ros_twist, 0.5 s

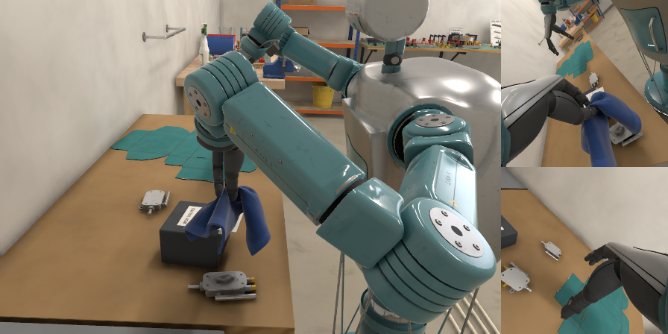R 456 -122 1075, 0 0 -100, 100 0 0, 96, tips 15 -12 123, 21 106 124, 4 106 125. L 428 269 1038, 0 -4 -100, -17 98 -4, 0, tips 25 -42 123, 21 -61 127, 5 -52 123. Base. Camera 385 844 1331, 1 -92 -40, -100 -2 2

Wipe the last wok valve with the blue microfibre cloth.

right_twist: {linear: {x: 0.000, y: 0.000, z: 0.000}, angular: {x: 0.00, y: 0.00, z: 0.00}}
right_gripper: {position: 0.096}
right_thumb: {thumb_x: 0.000, thumb_y: 0.000, thumb_z: 0.000}
right_index: {index_x: 0.000, index_y: 0.000, index_z: 0.000}
right_middle: {middle_x: 0.000, middle_y: 0.000, middle_z: 0.000}
left_twist: {linear: {x: -0.028, y: 0.039, z: -0.171}, angular: {x: -0.04, y: -0.01, z: -0.01}}
left_gripper: {position: 0.000}
left_thumb: {thumb_x: 0.000, thumb_y: 0.000, thumb_z: 0.000}
left_index: {index_x: 0.000, index_y: 0.000, index_z: 0.000}
left_middle: {middle_x: 0.000, middle_y: 0.000, middle_z: 0.000}
cmd_vel: {linear: {x: 0.000, y: 0.000}, angular: {z: 0.000}}
